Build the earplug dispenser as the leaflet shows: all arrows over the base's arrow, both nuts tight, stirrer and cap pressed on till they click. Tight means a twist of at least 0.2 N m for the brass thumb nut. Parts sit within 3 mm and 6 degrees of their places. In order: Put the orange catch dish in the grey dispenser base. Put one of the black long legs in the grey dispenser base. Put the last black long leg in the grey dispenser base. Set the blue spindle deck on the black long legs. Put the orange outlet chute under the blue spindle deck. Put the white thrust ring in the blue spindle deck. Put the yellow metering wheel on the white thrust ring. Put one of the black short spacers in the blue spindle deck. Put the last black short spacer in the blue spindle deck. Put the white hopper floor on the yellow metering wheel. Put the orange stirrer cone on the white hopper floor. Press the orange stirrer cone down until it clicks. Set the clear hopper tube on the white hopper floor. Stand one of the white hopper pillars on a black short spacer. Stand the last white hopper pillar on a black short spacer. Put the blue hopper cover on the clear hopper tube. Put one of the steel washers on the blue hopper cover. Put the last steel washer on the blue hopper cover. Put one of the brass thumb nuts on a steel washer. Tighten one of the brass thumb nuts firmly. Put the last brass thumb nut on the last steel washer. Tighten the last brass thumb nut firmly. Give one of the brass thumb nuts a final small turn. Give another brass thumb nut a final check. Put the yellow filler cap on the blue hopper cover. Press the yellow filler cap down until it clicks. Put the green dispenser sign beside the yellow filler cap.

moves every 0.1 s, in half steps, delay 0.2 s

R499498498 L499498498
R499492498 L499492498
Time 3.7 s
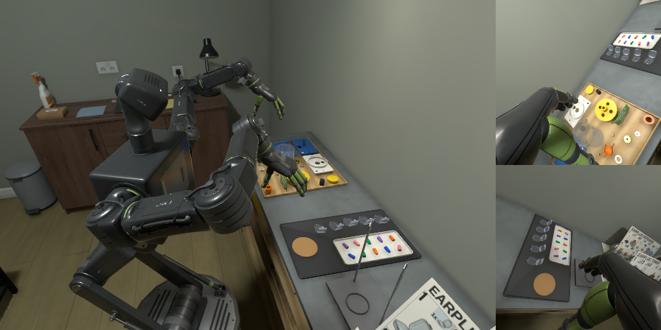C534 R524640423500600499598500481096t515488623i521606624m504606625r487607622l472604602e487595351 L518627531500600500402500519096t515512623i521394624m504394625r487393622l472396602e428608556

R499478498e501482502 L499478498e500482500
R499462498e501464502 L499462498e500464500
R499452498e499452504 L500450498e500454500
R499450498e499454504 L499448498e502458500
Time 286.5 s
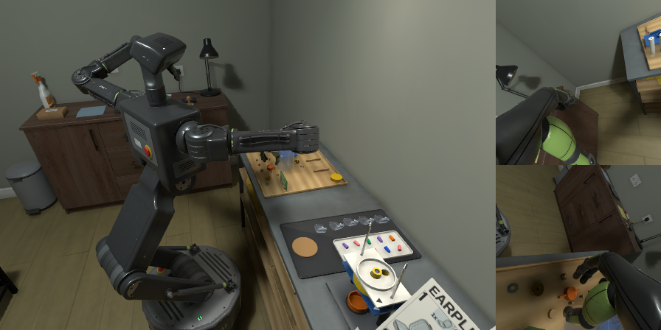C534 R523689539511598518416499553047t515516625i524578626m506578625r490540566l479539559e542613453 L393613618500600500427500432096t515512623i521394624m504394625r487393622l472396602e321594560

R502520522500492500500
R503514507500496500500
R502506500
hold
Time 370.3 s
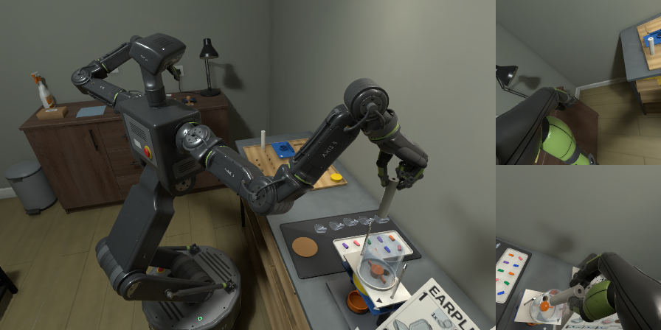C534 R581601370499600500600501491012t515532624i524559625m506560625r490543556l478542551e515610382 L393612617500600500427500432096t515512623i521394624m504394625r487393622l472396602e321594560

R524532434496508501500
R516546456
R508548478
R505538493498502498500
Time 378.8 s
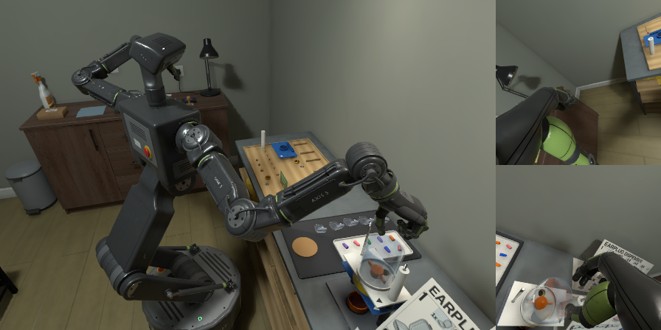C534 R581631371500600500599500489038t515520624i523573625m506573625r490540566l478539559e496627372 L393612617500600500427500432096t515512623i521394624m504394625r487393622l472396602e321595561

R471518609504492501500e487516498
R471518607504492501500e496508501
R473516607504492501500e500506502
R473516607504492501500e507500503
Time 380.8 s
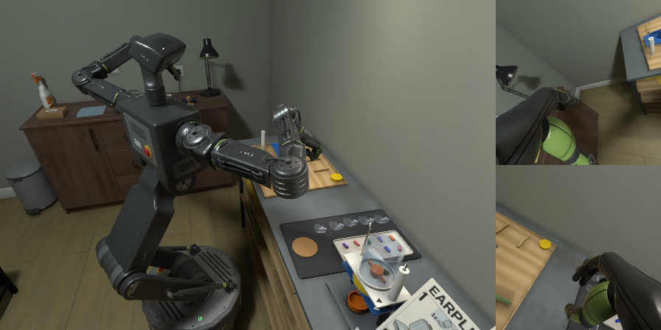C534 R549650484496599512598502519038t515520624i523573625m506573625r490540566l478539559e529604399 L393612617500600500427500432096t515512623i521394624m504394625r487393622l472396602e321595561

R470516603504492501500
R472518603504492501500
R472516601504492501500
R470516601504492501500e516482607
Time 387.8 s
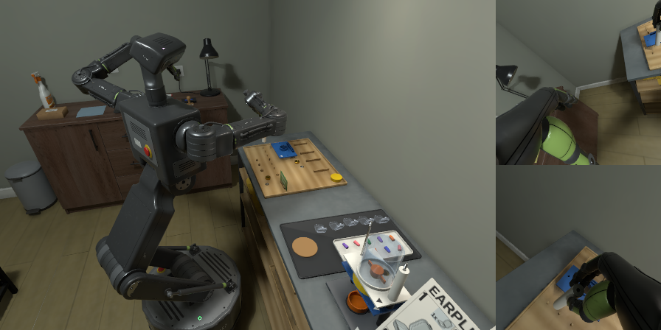C534 R521667587489597523589499546013t516531624i524559626m507559625r490542556l478542551e527618490 L394613618500600500427500432096t515512623i521394624m504394625r487393622l472396602e321594560

R528470399498502500500
R528470397498504500500
R528472399
R528472399498504500500
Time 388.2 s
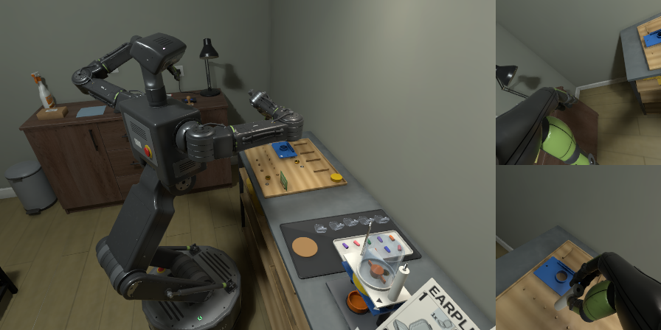C534 R527660566490597523590499544013t516532624i524560626m506559625r490543556l478542551e537614471 L393613617500600500427500432096t515512623i521394624m504394625r487393622l472396602e321594560

R528472397e523486406
R528472399500504502500e516484401
R530472399e508484401
R530472397498502500500e501486398
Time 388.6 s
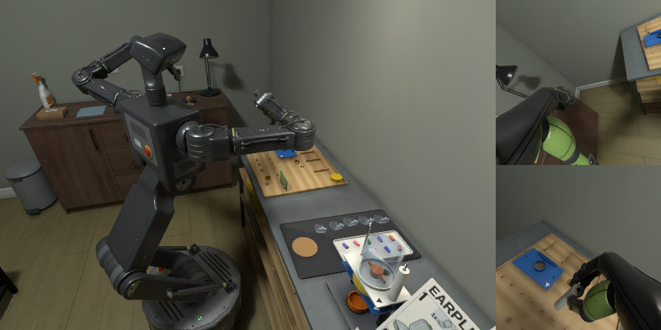C534 R533654545490597523591499541013t516532624i524560626m506559625r490543556l478542551e542612450 L394613617500600499427500432096t515512623i521394624m504394625r487393622l472396602e321594560

R530472397498504500500e495490395
R530472399e487492395
R528472399500504500500e478490394
R528472399
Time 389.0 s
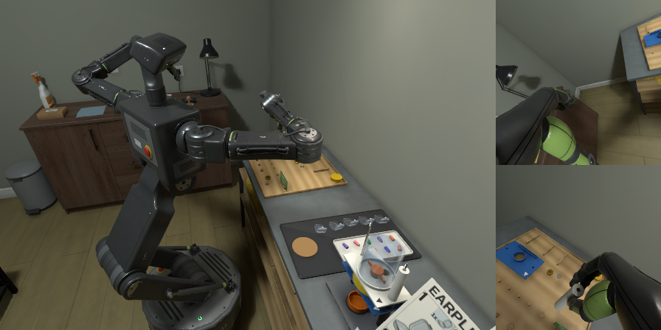C534 R540648520491597523592500539013t516532624i524560626m506559625r490543556l478542551e541609427 L393613617500600500427500432096t515512623i521394624m504394625r487393622l472396602e321594560

R528470401498502500500
R528472401498504502500
R528472399
R530472401500504500500
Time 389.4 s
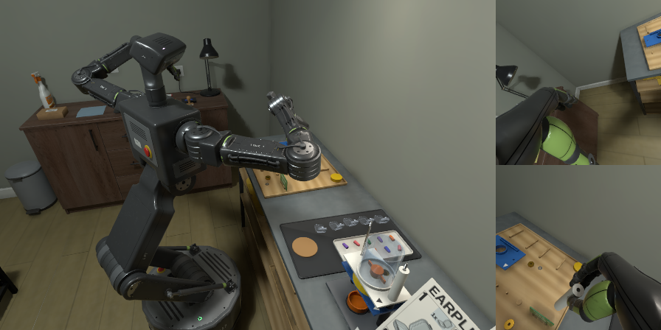C534 R545643502491597523593500536013t516532624i524560626m506559625r490543556l478542551e533609405 L393613617500600500427500432096t515512623i521394624m504394625r487393622l472396602e321594560

R530472401
R528472401500502500500
R528472401498504500500
R531472403498504500500
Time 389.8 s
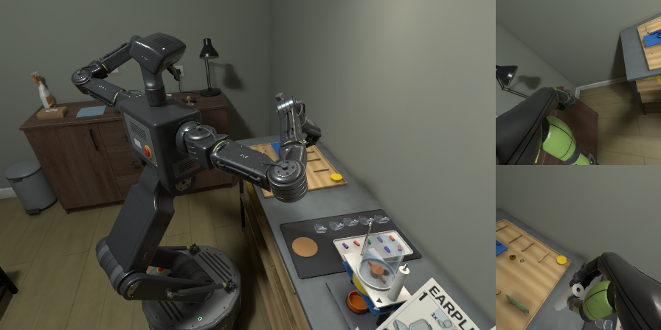C534 R552636477492597524594500534013t516532624i524560626m506559625r490543556l478542551e519610386 L393612617500600500427500432096t515512623i521394624m504394625r487393622l472396602e321594560

R531472403500504500500t500516495i498490497e438516452
R531472403500504500500e444520462
R529472403
R529472403500502500500
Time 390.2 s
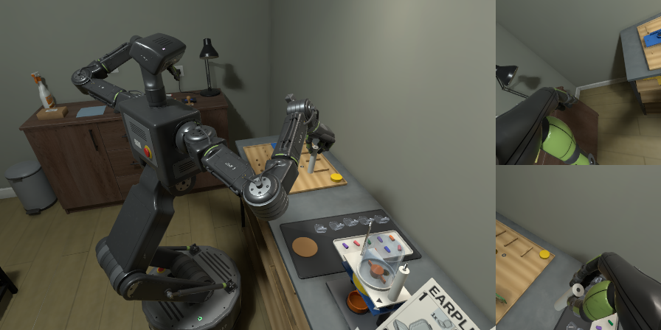C534 R558631458492597524595500532013t515532624i524559626m506559626r490543556l478542551e506614376 L393612617500600500427500432096t515512623i521394624m504394625r487393622l472396602e321595560

R530472401500504500500
R530472401498504500500
R529472403498504500500e480510491
R529472405e487512494
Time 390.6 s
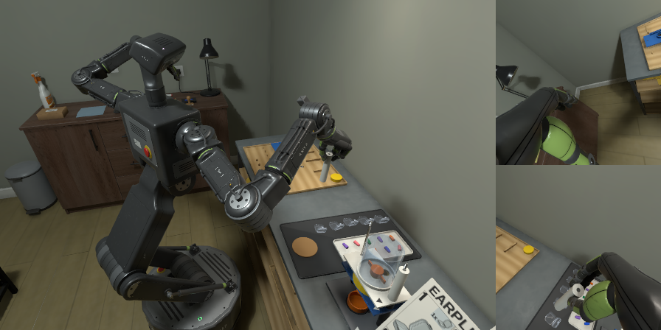C534 R565624434493597524596500529013t515532624i524559626m506559626r490543556l478542551e497616371 L393612617500600500427500432096t515512623i521394624m504394625r487393622l472396602e321594560

R531472405500504500500e493506497
R531474405
R529472403498504500500
R529472405498504500500
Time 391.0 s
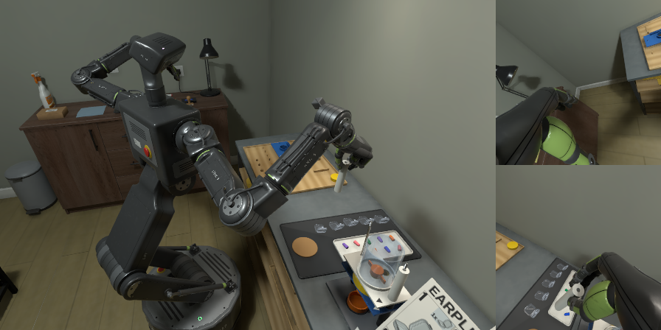C534 R571618413493597525596500527013t515532624i524559626m506559626r490543556l478542551e495617370 L393612617500600500427500432096t515512623i521394624m504394625r487393622l472396602e321594560

R528474409498504500500
R527478418498504500500
R523484429
R520490441500502500500e523496512
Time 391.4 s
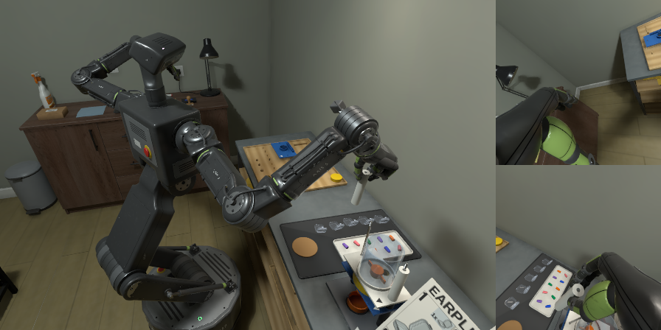C534 R576613395494597525597500524013t515532624i524559626m506559626r490543556l478542551e498615371 L393612617500600500427500432096t515512623i521394624m504394625r487393622l472396602e321594560

R516498456
R512506475
R506508489
R502504498498502498500
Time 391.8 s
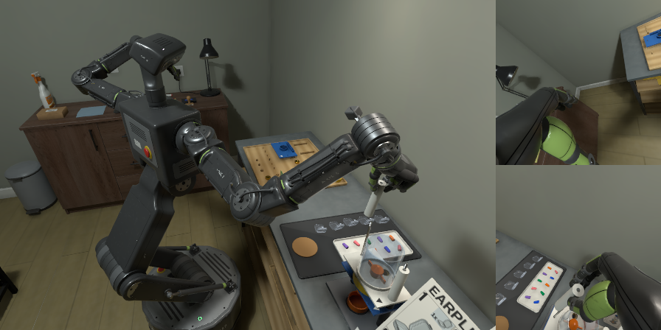C534 R579613385494597525597500524013t515532624i524559626m506559626r490543556l478542551e502614373 L393612617500600500427500432096t515512623i521394624m504394625r487393622l472396602e321595560

hold
hold
hold
hold
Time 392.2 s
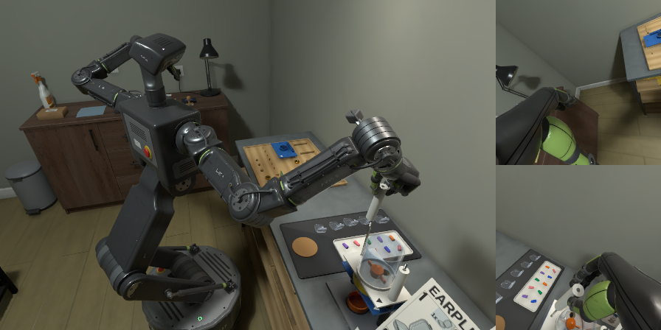C534 R579614384495597524597500523013t515532624i524559626m506559626r490543556l478542551e501614373 L393612617500600500427500432096t515512623i521394624m504394625r487393622l472396602e321595560

hold
R501498506
R501498508
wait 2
R501500504
R501502504496500499500
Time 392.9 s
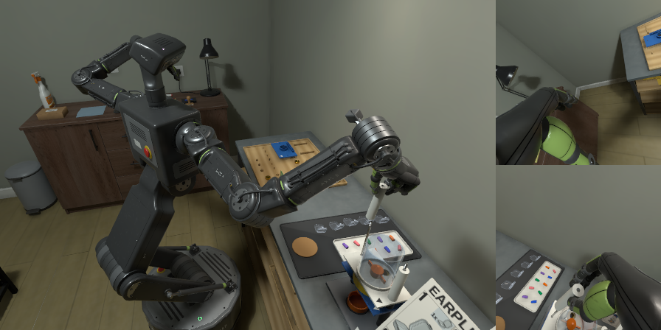C534 R579614385495597524597500523013t515532624i524559626m506559626r490543556l478542551e501614373 L393612617500600500427500432096t515512623i521394624m504394625r487393622l472396602e321595560

R501504504493500495500
R499506504491500494500
R499506504491500494500
R499504504
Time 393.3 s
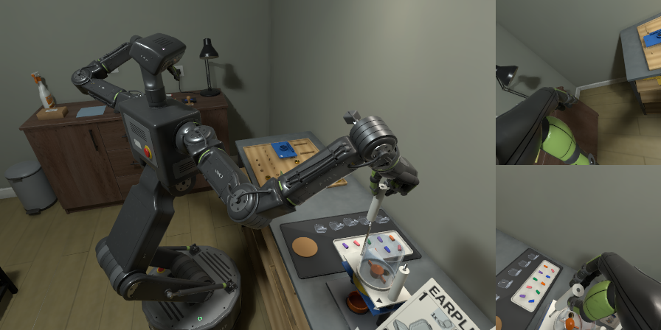C534 R579615385498598519597498523013t515532624i524559626m506559626r490543556l478542551e499615372 L393612617500600500427500432096t515512623i521394624m504394625r487393622l472396602e321595560

hold
hold
hold
hold
R500500502
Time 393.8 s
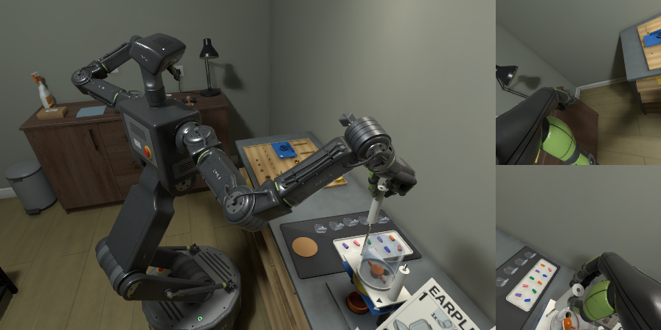C534 R579616385499598518597497523013t515532624i524559626m506559626r490543556l478542551e498615371 L393612617500600500427500432096t515512623i521394624m504394625r487393622l472396602e321595560

R500504502
R501506504
R501506504
R500508502
R500508502
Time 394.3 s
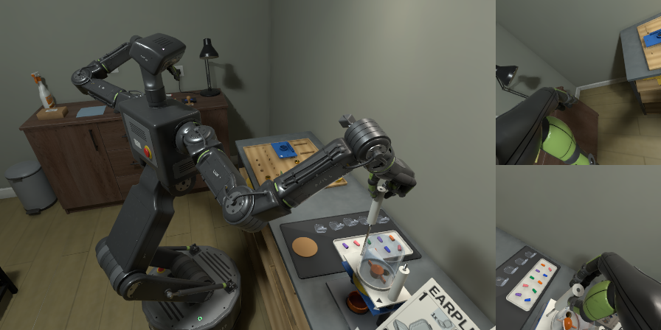C534 R579617385499598518597497523013t515532624i524559626m506559626r490543556l478542551e497616371 L393612617500600500427500432096t515512623i521394624m504394625r487393622l472396602e321595560

R500508502
R503508504t502515495i498489496
R503506504
R501506504
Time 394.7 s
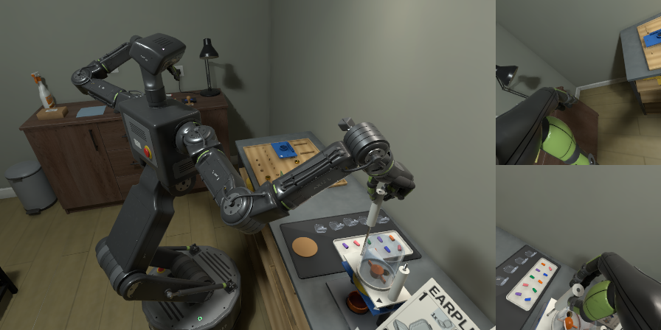C534 R579619385499598518597497523013t515532624i524559626m506559626r490543556l478542551e496616370 L393612617500600500427500432096t515512623i521394624m504394625r487393622l472396602e321595560

R500508502
hold
hold
hold
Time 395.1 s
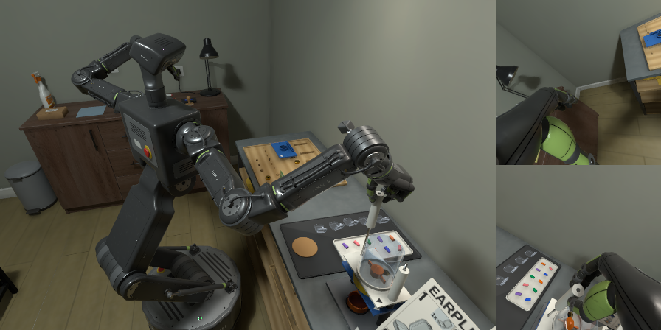C534 R579620385499598518597497523012t515531624i524559626m506559625r490543556l478542551e495617370 L393612617500600500427500432096t515512623i521394624m504394625r487393622l472396602e321595560

R502512500498500500500
R502524500
R500540500
R500552500
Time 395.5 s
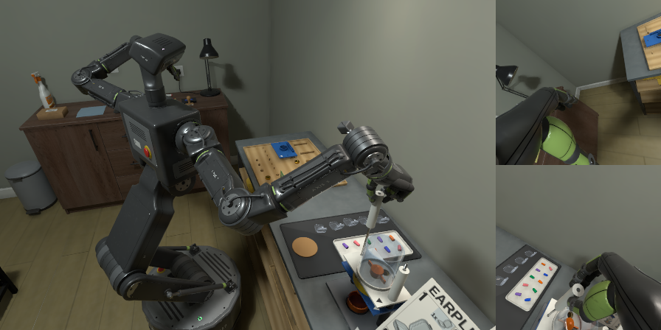C534 R579621385500598518597496523012t516531624i524559626m505559625r490543556l478542551e494617370 L393612617500600500427500432096t515512623i521394624m504394625r487393622l472396602e321595560

R502566498
R504572499
R502568502
R499562504e477524496
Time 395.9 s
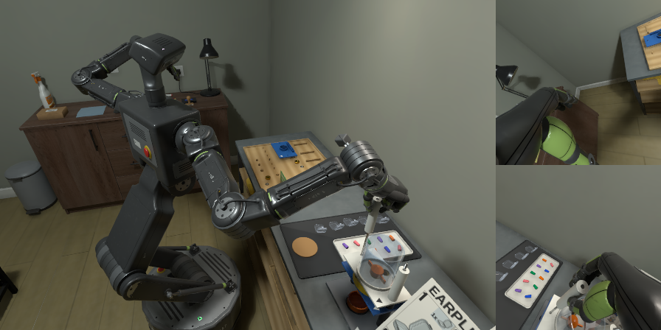C534 R579635385499599517597497523012t515531624i524558625m505559625r490543556l478542551e489620368 L394612617500600500427500432096t515512623i521394624m504394625r487393622l472396602e321595560

R498552502
R500542502
R502530502
R501520504
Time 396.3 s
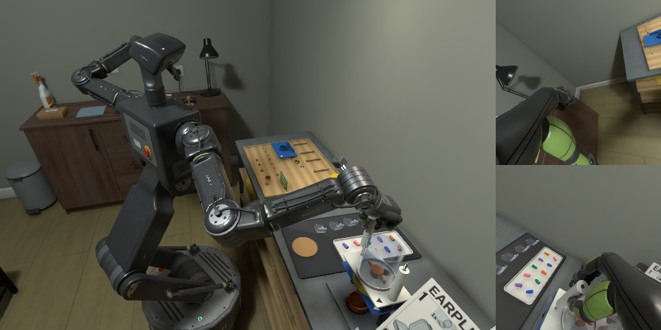C534 R579646385499599517597497523012t515531624i524558625m505558625r490543556l478542551e485624367 L393612617500600500427500432096t515512623i521394624m504394625r487393622l472396602e321594560

hold
R500502502
hold
hold
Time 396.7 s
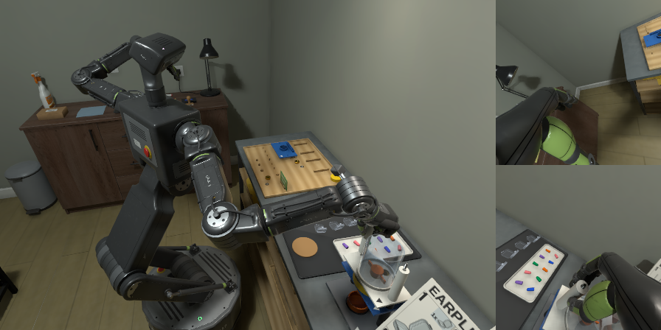C534 R579650385499598517597497523012t515531624i524558625m505558625r490543556l478542551e485625367 L393612617500600500427500432096t515512623i521394624m504394625r487393622l472396602e321594560

Rt501512497i498493497m500494497
Rt500504499i499497499m500498499
Rt500499500i500501500m500501500
Rt500497500i500503500m500503500
Rt500495500i500505500m500505500
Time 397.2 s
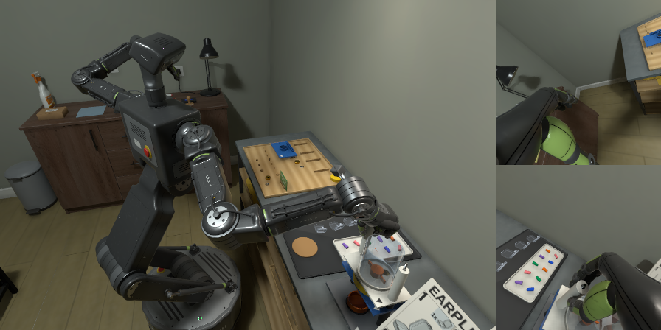C534 R579650385499598517597497523014t515530624i524559626m505559625r490543556l478542551e485625367 L393612617500600500427500432096t515512623i521394624m504394625r487393622l472396602e321594560

Rt500490500i500513500m500513500r500498504l500498504
Rt500492500i500511500m501511500l500499503
Rt500497500i499507500m501507500r500498507l501498506
Rr500500504l500499503
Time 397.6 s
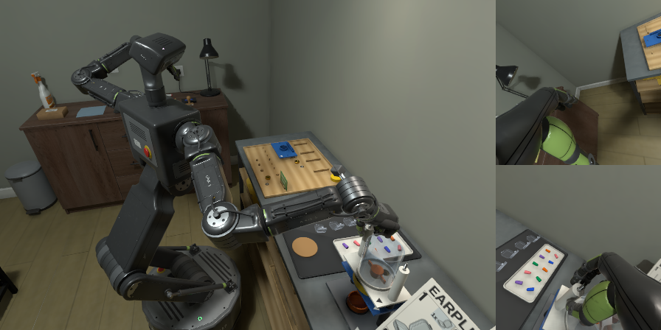C534 R579650385499598517597497523033t515522624i524570626m505570625r490542559l478540553e485625367 L393612617500600500427500432096t515512623i521394624m504394625r487393622l472396602e321594560

Rr500500504l500500503
Rr500500502l500500502
Rr500500502
R500496502r500500502
R500486502l501500501
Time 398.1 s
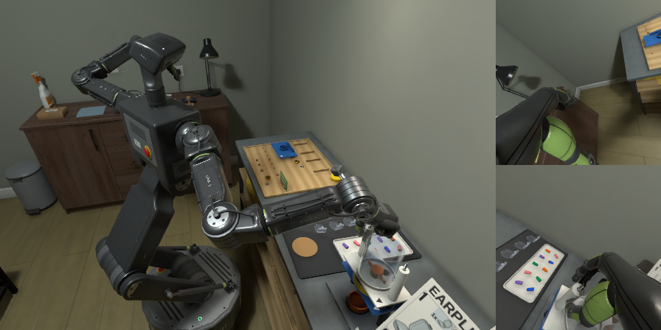C534 R579650385499598517597497523034t515522624i523572626m506572625r490541564l478540558e485625367 L393612617500600500427500432096t515512623i521394624m504394625r487393622l472396602e321594560

R500474502r500499501
R500460502r500499501l500500501
R500450502
R501448504
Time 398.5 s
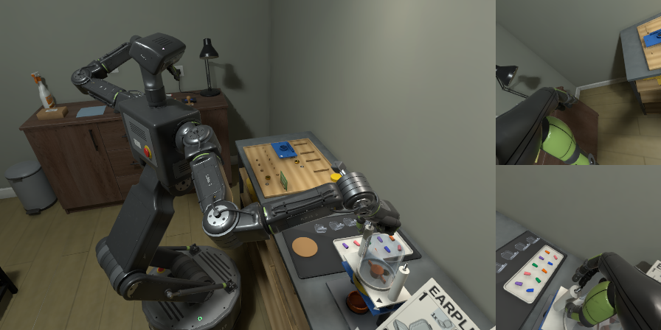C534 R579643385499598517597497523034t515522624i523572626m506572625r490540566l479539559e486623367 L393612617500600500427500432096t515512623i521394624m504394625r487393622l472396602e321594560

R501454504
R502474502
R502490502
hold
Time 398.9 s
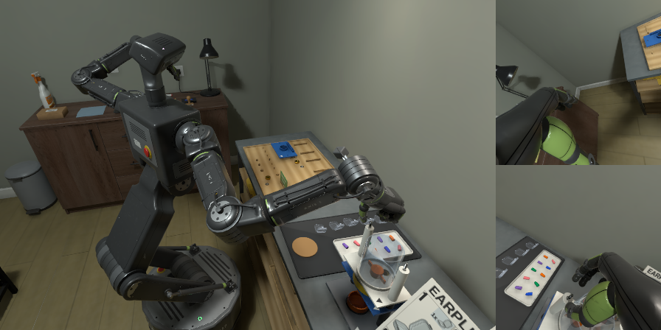C534 R579636385499598517597497523034t515522624i523572626m506572625r490540566l478539559e488620368 L393612617500600500427500432096t515512623i521394624m504394625r487393622l472396602e321594560

hold
R497502517500498500500t500494500i500506500m500506500
R496506531500496500500t500489500i500511500m500511500e498510500
R493510548500492498500
R491514563498490498500
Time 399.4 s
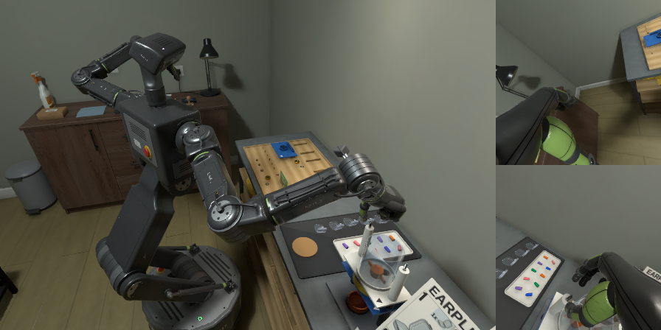C534 R579636387499598517597497524040t515520624i523574626m506574625r490540566l478539559e488621368 L393612617500600500427500432096t515512623i521394624m504394625r487393622l472396602e321595560

R488518579498488498500
R484522590498486500500
R484524601498484500500
R483524605498482498500e511502504
